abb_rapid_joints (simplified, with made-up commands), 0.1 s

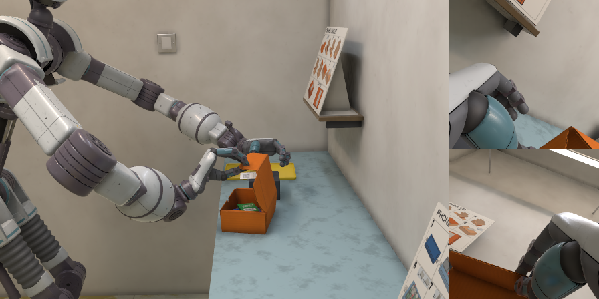R joints 75 49 -103 107 -80 -82 130, 700 -135 960, 98 19 -10, 10 2 99, 0, tips 21 48 152, 29 66 154, 5 65 153. L joints 75 45 -81 84 30 14 107, 811 64 911, 6 -96 -28, -99 -2 -16, 56, tips 21 -20 153, 30 -96 155, 6 -96 155. Torso joints 495. Base. Camera 604 -1655 1388, 3 97 -24, 100 -4 -3
T_ROB_R: MoveAbsJ [75.0,49.0,-102.7,106.9,-80.3,-81.9,129.8], v10, fine, tool0;
T_ROB_R: g_MoveTo 0.0;
T_ROB_R: Set_thumb [21.3,48.3,152.4];
T_ROB_R: Set_index [28.9,66.3,154.2];
T_ROB_R: Set_middle [4.6,65.3,152.6];
T_ROB_L: MoveAbsJ [75.4,44.9,-81.4,83.6,30.0,14.5,107.1], v10, fine, tool0;
T_ROB_L: g_MoveTo 55.5;
T_ROB_L: Set_thumb [21.2,-20.1,153.4];
T_ROB_L: Set_index [29.9,-95.8,154.6];
T_ROB_L: Set_middle [5.6,-96.4,154.6];
Set_torso [494.8];
Set_base [0.0,0.0,0.0];

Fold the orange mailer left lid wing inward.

T_ROB_R: MoveAbsJ [75.0,49.0,-102.7,106.9,-80.2,-81.8,129.9], v20, fine, tool0;
T_ROB_R: Set_thumb [25.3,67.5,145.4];
T_ROB_R: Set_index [28.8,53.5,148.9];
T_ROB_R: Set_middle [6.5,53.4,146.6];
T_ROB_L: MoveAbsJ [71.3,41.9,-76.3,83.7,30.6,12.0,103.8], v300, fine, tool0;
T_ROB_L: g_MoveTo 56.0;
T_ROB_L: Set_thumb [21.4,-19.3,153.4];
T_ROB_L: Set_index [29.9,-96.5,154.6];
Set_base [0.0,-0.1,0.0];
